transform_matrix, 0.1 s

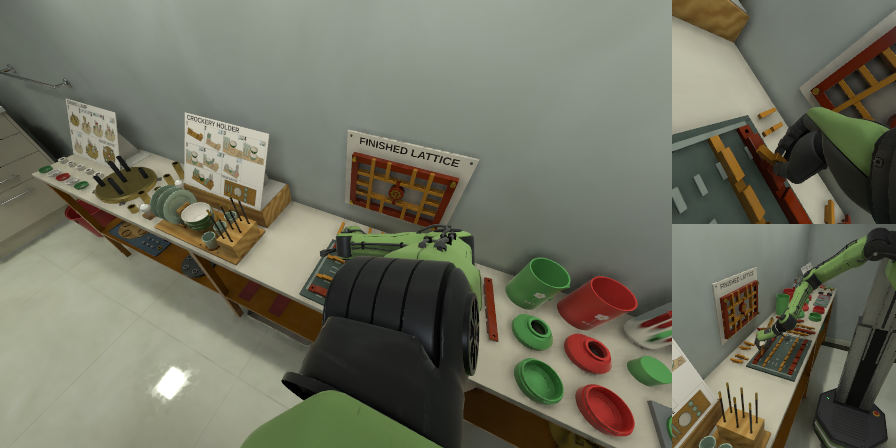R 262 -606 68, -15 -20 -97, 41 -90 12, 7, tips 15 35 124, 23 57 126, 6 57 125, -10 37 62. Base. Head -65 48. Camera 83 -72 818, 28 -61 -74, -91 -42 0
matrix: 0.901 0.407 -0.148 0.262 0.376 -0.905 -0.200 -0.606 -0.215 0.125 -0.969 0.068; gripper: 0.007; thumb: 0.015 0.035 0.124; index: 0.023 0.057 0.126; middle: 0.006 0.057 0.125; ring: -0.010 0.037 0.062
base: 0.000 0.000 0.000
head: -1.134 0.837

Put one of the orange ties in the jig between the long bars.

matrix: 0.963 0.181 -0.198 0.290 0.163 -0.981 -0.108 -0.550 -0.214 0.071 -0.974 0.069; gripper: 0.000; thumb: 0.017 0.054 0.117; index: 0.021 0.046 0.122; middle: 0.005 0.047 0.120
head: -1.131 0.838
